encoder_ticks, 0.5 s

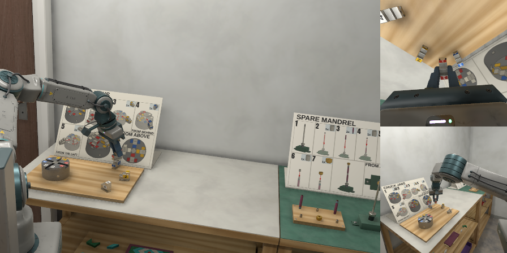R joints -14 65 -68 86 64 52 -4, 632 -300 104, 18 -29 -94, 86 50 1, 18. Torso joints 549. Camera -964 -232 799, 92 -20 -34, -18 -98 7
1888,2788,1275,3031,2777,2637,2003,18,549

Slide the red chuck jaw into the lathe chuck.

1908,2651,1397,3144,2834,2575,1463,0,550
